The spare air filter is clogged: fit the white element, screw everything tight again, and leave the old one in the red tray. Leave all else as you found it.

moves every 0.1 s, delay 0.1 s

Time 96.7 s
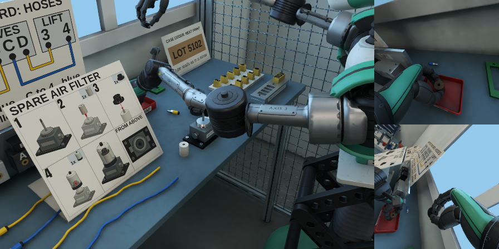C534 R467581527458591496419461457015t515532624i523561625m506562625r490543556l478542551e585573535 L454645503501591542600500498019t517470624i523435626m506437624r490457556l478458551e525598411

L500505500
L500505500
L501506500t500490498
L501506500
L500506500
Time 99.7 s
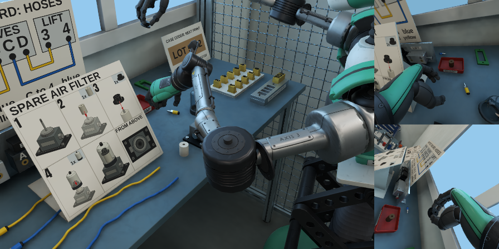C534 R467581527458591495419460457015t514531624i523561625m506562625r490543556l478542551e585573535 L489628470505591542599501487044t515483625i524424626m506424625r490459566l479461559e523595361

L540497459499505499500t500501500i500499500m500499500e517494454
L532501458499509499500
L520507457499514499500t500502500i500498500m500498500
L502516459499521499500i500498500
L488520464500526499500t500502500m500498500
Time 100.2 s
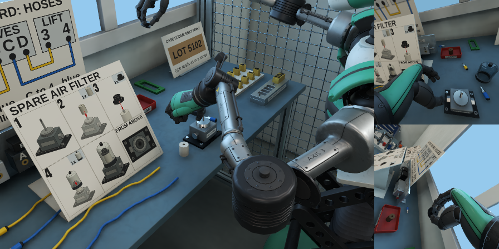C534 R468581527458591495419460457015t515531624i524561625m506562625r490543556l478542551e585573535 L502630449513591539595500468047t515484625i524422626m506422625r490459566l478461559e535592338

L482518472501523499500i500498500
L485513481501516500500
L492507490500508500500
L498502496500503500500
L500500499
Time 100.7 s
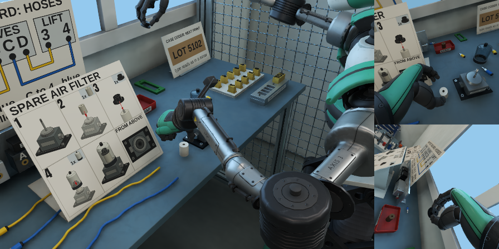C534 R467581527458591496419461457015t515531624i524561625m506562625r490543556l478542551e585573535 L497636440523591536584500446050t515485625i524421626m506421625r490459566l478461559e541591331

hold
L500500500
L502504503
L504510508
L505518509
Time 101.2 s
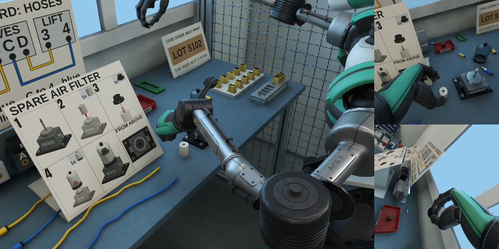C534 R467581527458591496419461457015t515531624i524561625m506562625r490543556l478542551e585573535 L498638442523591536584500446050t515485625i524421626m506421625r490459566l478461559e540592332

L503523505
L501525501t500494500i500506500m500506500
L500522499t500488500i500512500m500511500
L500515500t500487500i500513500m500512500
L500507500t500488500i500512500m500512500
